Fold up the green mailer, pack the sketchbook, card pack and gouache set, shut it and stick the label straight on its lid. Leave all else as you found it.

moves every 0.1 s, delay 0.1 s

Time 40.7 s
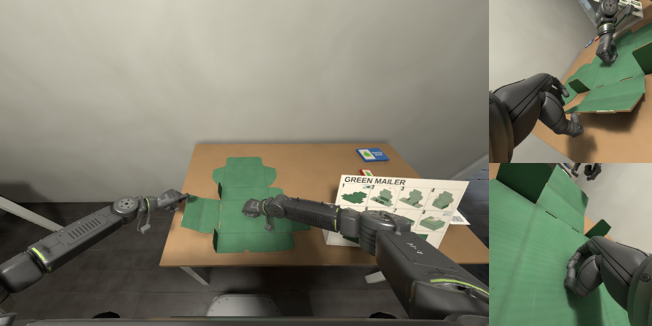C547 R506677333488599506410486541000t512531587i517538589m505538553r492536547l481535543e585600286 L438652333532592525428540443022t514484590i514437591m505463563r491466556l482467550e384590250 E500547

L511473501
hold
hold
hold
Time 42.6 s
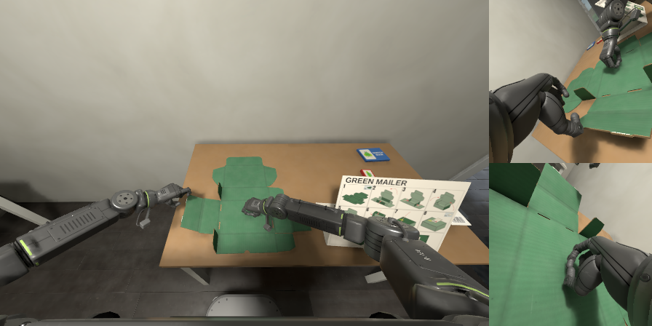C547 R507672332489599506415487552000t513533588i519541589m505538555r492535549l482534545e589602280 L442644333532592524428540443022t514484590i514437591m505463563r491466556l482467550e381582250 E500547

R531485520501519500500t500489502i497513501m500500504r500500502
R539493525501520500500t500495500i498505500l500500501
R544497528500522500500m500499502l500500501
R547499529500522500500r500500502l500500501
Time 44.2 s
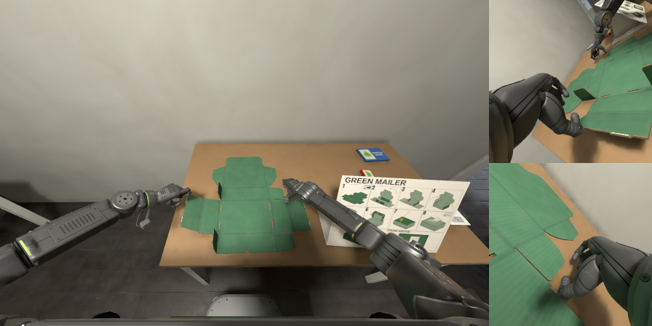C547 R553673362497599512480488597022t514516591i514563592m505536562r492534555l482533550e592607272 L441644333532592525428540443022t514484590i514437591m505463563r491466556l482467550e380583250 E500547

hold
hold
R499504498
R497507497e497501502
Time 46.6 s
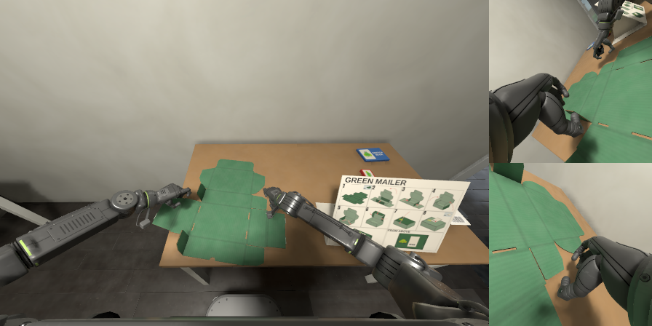C547 R529664344495599512460487591022t513515591i514563592m505536562r492534555l482533550e592610266 L441644333532592525428540443022t514484590i514437591m505463563r491466556l482467550e380583250 E500547

R506474477500479500500
R506476473500478501500
R507477472500479501500
R507478473500480501500
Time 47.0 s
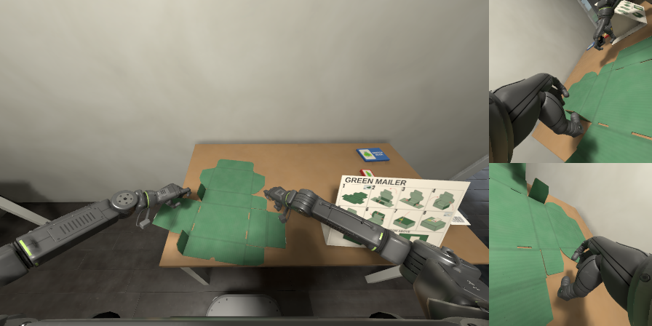C547 R530655336493599511439487578022t513515591i514563592m505536562r492534555l482533550e603602266 L441644333532592525428540443022t514484590i514437591m505463563r491466556l482467550e380583250 E500547

R505484481500486501500
R503491489
hold
hold
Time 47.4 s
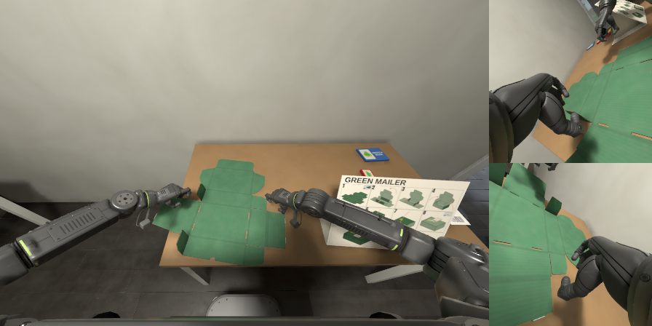C547 R531650330490599510428486568022t513515591i514563592m505536562r492534555l482533550e610594265 L441644333532592525428540443022t514484590i514437591m505463563r491466556l482467550e380583250 E500547

hold
B499503498
B497514493
B495528487
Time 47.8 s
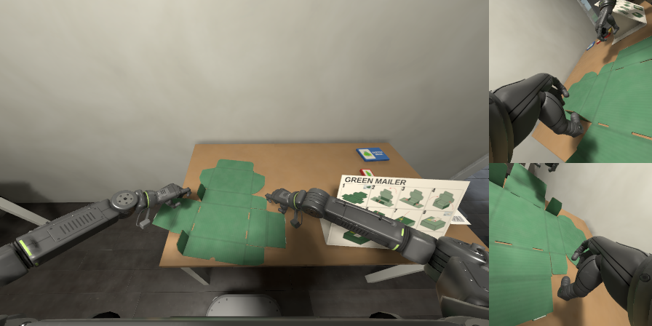C547 R531650330490599510428486568022t513515591i514563592m505536562r492534555l482533550e610594265 L441644333532592524428540443022t514484590i514437591m505463563r491466556l482467550e380583250 E500547

B493541481
B491550476
B490554474
B491554474
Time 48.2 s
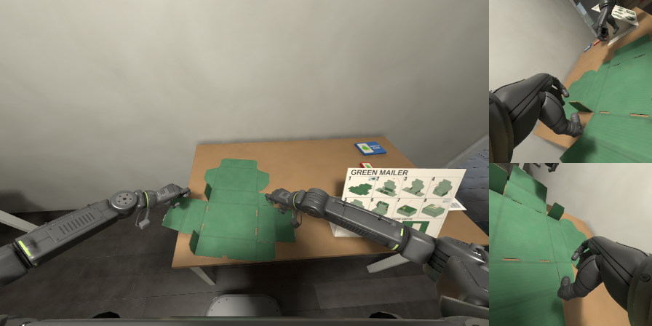C547 R531650330490599510428486568022t513515591i514563592m505536562r492534555l482533550e613594267 L441644333532592525428540443022t514484590i514437591m505463563r491466556l482467550e383583249 E500547

B492549476
B493539480
B495526487
B498512494
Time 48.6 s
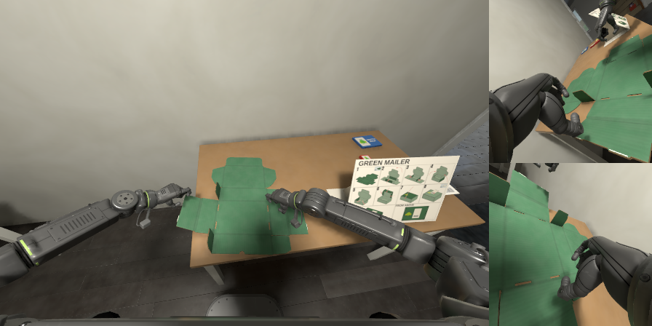C547 R533650330490599510428486568022t513515591i514563592m505536562r492534555l482533550e613594266 L442644334532591525428541443022t514484590i514437591m505463563r491466556l482467550e383583250 E500547

hold
hold
hold
hold
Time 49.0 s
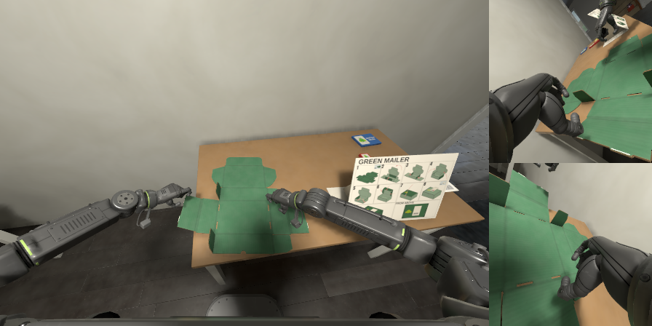C547 R532651330490599510428486568022t513515591i514563592m505536562r492534555l482533550e610593265 L441644333532592525428540443022t514484590i514437591m505463563r491466556l482467550e380583250 E500547

hold
hold
hold
hold
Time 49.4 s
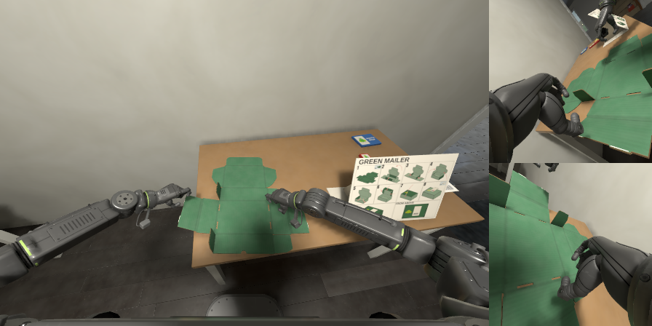C547 R532650330490599510428486568022t513515591i514563592m505536562r492534555l482533550e611594265 L442644333532592525428540443022t514484590i514437591m505463563r491466556l482467550e381583250 E500547

hold
hold
hold
R505504491500499500500 L523498498499502503500t500495500i500505500
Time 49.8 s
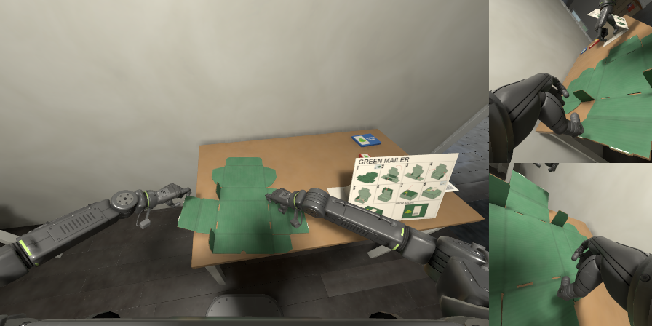C547 R532650330490599510428486568022t513515591i514563592m505536562r492534555l482533550e610594265 L441644333532592525428540443022t514484590i514437591m505463563r491466556l482467550e380583250 E500547

R511509484500497500500 L547497496497505505500
R516513478500496500500 L565495495496507507500
R518514476500496500500 L570495495496508507500i501505500
R517515476500496500500 L568503496496507508500
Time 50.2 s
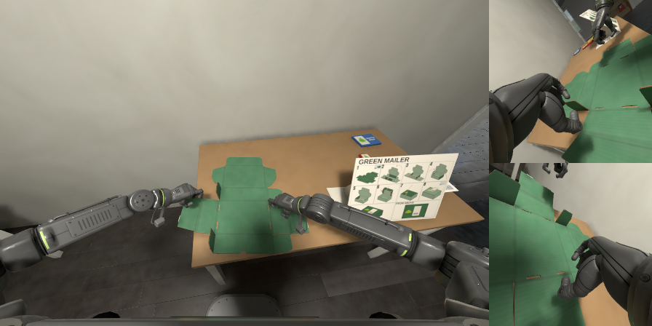C547 R535653325490599510426486566022t513515591i514563592m505536562r492534555l482533550e613592263 L456643332528594519423534446015t514480590i514441591m505463563r491466556l482467550e382581258 E500547

R516515476500496500500 L565513497495507508500t501498500i501504500
R516514476500496500500 L560527499495507508500t501498500i500504500
R516514476499496500500 L555538501496507508500t501497500i500504500
R516514476499495500500 L551546501496507508500t500497500i500504500
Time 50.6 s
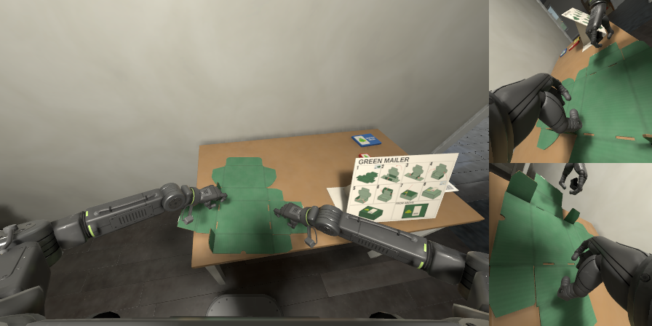C547 R540658317489599509423486562022t513515591i514563592m505536562r492534555l482533550e617590257 L478649332520597512416524452010t514477590i515446591m505463562r491466556l482467550e392587271 E500547

R515515477500495500500 L547550501496507507500t500497500i500504500
R513516479500496500500 L537555501497505506500t500497500i501505500
R510516482500497500500 L526556500t500497500
R507517486 L514544499t500497500i501505500
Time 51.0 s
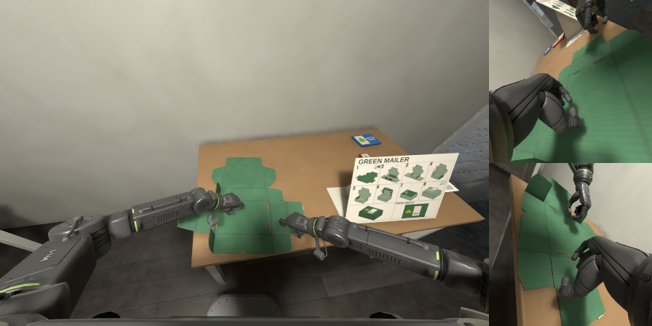C547 R545664310489599509420486558022t513515591i514563592m505536562r492534555l482533550e619587253 L493667332513599506411515458004t515474590i515451591m505463562r491466556l482467550e408598280 E500547

R505518489500498500500 L505527499t500497500i500505500
R502521492 L500514499501500500500t500497500
R500523495 L499508500t500496500i500503500
R499517497 L499507499t500496501
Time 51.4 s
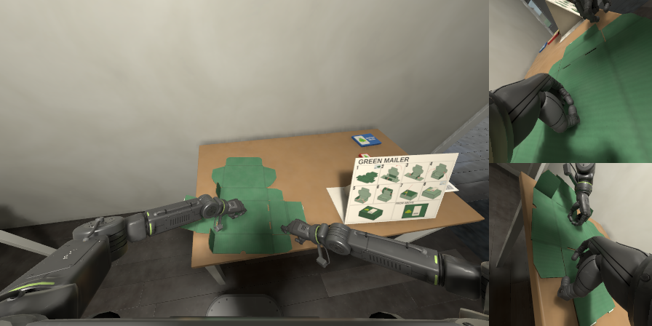C547 R547671307488599508419486557022t513515591i514563592m505536562r492534555l482533550e619587253 L495676332513599506410514458000t515470590i516456592m505463562r491466556l482467550e416603281 E500547

R499509499 L499508499t500497501
L499508499t500497501
hold
hold
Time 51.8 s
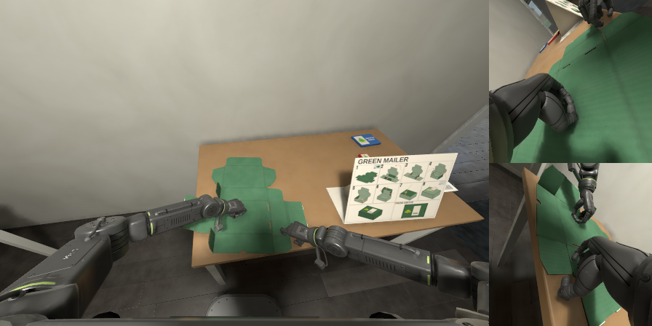C547 R547674307488599508419486557022t513515591i514563592m505536562r492534555l482533550e618590254 L495677333513599506410514458000t515467589i516457591m505463562r491466556l482467550e416603282 E500547

Lt500498502
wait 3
Lt501496498i501506497m500500499r500500499l500500499
R500500501 Lt502488493i503512492m500500497r500500497l501500498
R499500502 Lt503482488i504517486
Lt503483489i504516488m500500497l501500498
Lm500500497r500500498l501500498
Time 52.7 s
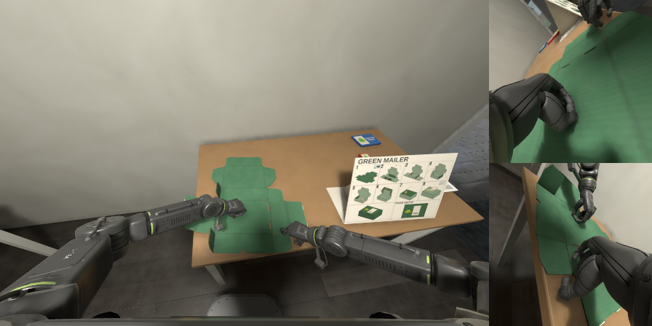C547 R547674307489599508419486557022t513515591i514563592m505536562r492534555l482533550e618590254 L495677333513599506410514458000t515466588i516458590m505463560r492466554l482467549e416603282 E500547

R500500500 Lr500500498
Lm500500497r500500498l500500498
Lr500500498l500500498
R500503500 L499507499m500500497r500500498
R499508500499500500500 L499509499r500500498l500500498
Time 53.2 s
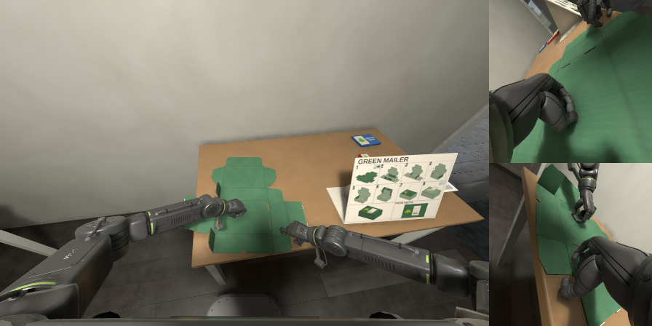C547 R547674307489599508419486557022t513515591i514563592m505536562r492534555l482533550e618590255 L495677333512599506410514458000t515466588i516458590m505463556r492466551l482467545e417603282 E500547

R497509500 Lm500500498r500500498l500499498
R495507501 Lm500499498r500499498
R493503501
R491501501 Ll500499499
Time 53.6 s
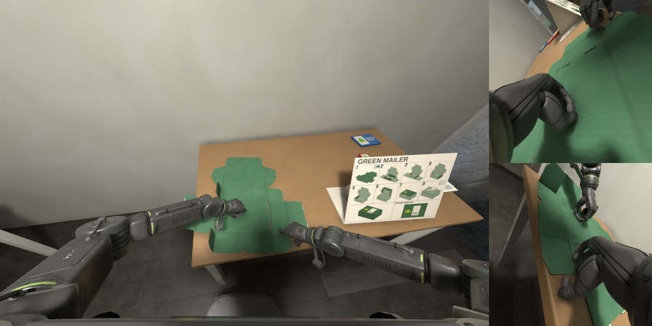C547 R546677308489599508419486557022t513515590i514563592m505536562r492534555l482533550e617591256 L495677334513599506410514458000t515466588i516458590m505463553r492466548l482466543e417603283 E500547

R491498500502500502500 Lr500499499
R493493500505500507500
R495487500509500512500t503501500 Ll500499500
R495483500511500517500t504503499 Lr499499499
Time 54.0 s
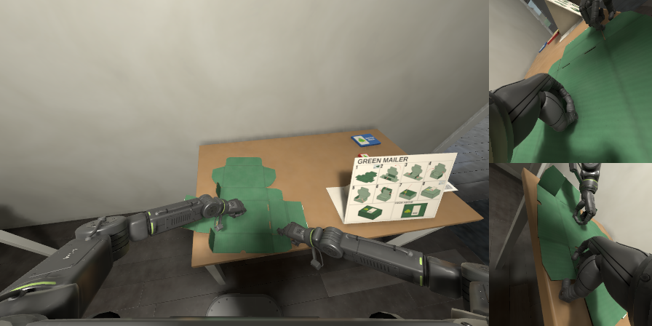C547 R544675307485598511419481556024t511513592i514563592m505536562r492534555l482533550e616593255 L495677334512599506410514458000t515466588i516458590m505462553r492465547l482465543e416603283 E500547

R494479500513500519500 Li504516488
R493477500513501520500t505505498
R490476500512501518500t506506497 L499509498
R486477500509500513500t506507497
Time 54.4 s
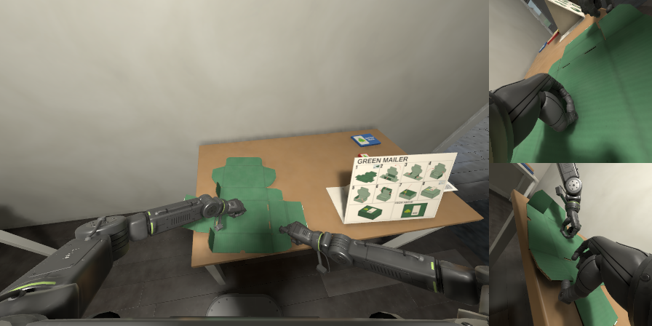C547 R543668308465591525426458552025t511512591i514563592m505536562r492534555l482533550e618589253 L495677334512599506410514458000t515466588i516458590m505462553r491464547l482465543e416603283 E500547

R491484501504500507500t506507498
R505496502499500500500
R516511502496501495500t505503500
R519524501494500492500t502501500
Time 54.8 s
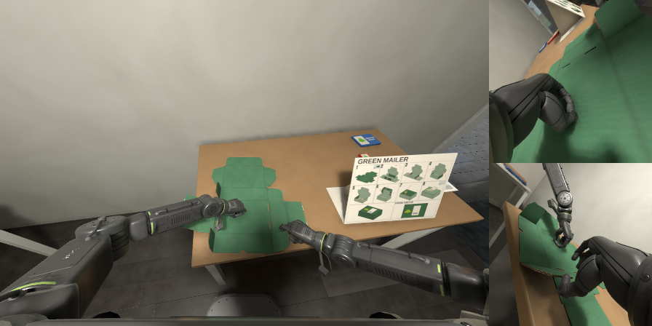C547 R542663308460587528429451550019t516518589i514563592m505536562r492534555l482533550e620588251 L495677333513599506410514458000t515466588i516458590m505462553r491464547l482465543e417603283 E500547

R513530501495500492500t498498501
R505528501496500495500t496497502
R497520501
R490511500t498498501
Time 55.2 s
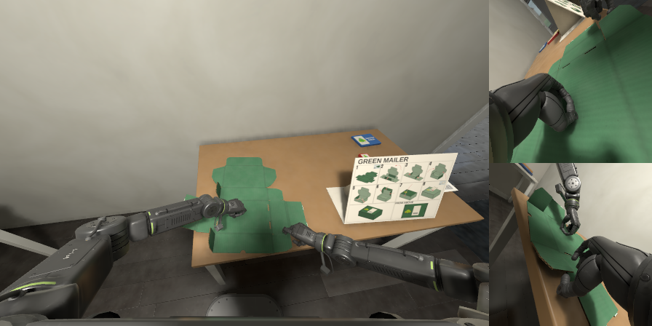C547 R546673308466591523425459552020t515517590i514563592m505536562r492534555l482533550e619589254 L495677333512599506410514458000t515466588i516458590m505462553r491464547l482465543e417603282 E500547

R486504500
R483499500
R482494500
R483485501
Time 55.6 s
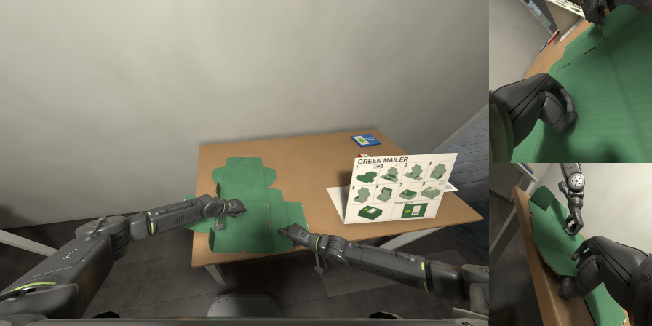C547 R542674307467592523425460553022t513515591i514563592m505536562r492534555l482533550e617592254 L495677333513599506410514458000t515466588i516458590m505462553r491464547l482465543e417603283 E500547

R482478501499500498500
R479475501496500494500
R474477501493500490500
R470481501491500487500e482528486
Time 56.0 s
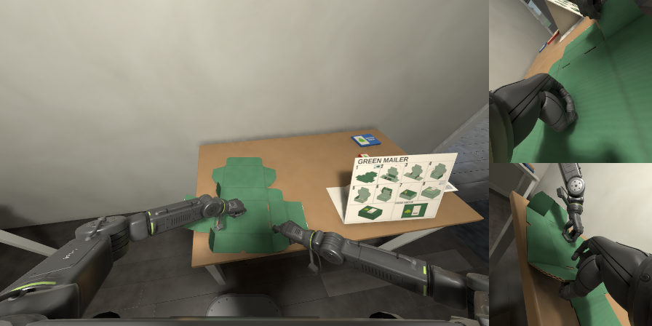C547 R535667308470593520424464554022t513515591i514563592m505536562r492534555l482533550e616594250 L495677333512599506410514458000t515466588i516458590m505462553r491464547l482465543e417603283 E500547

R468487501490500486500e475532494
R466494502491500487500t501500499e470532503
R465501501493501490500t501501499r500499501e469530507
R466507501e470527507
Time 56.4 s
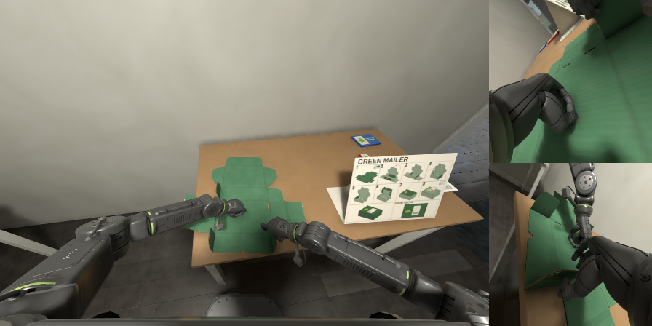C547 R525664307485598510419482556023t512514591i514563592m505537562r492534555l482533550e609604248 L495677333513599506410514458000t515466588i516458590m505462553r491464547l482465543e417603283 E500547

R469512501t504503499e472523504
R472518501500500500500t506504498m500499499
R477523501t506504498m500498499
R483524500
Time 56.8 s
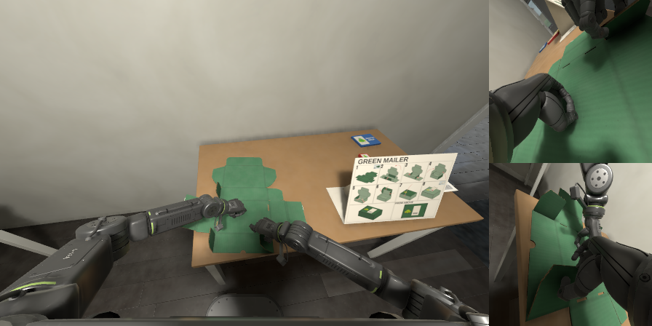C547 R515668307489599507419487557022t514515590i514563592m505537563r492533556l482533550e600612249 L495677333513599506410514458000t515466588i516458590m505462553r491464547l482465543e417603282 E500547

R489520500t502502499
R494513500
Rt500501500m500501500
Rt499500501
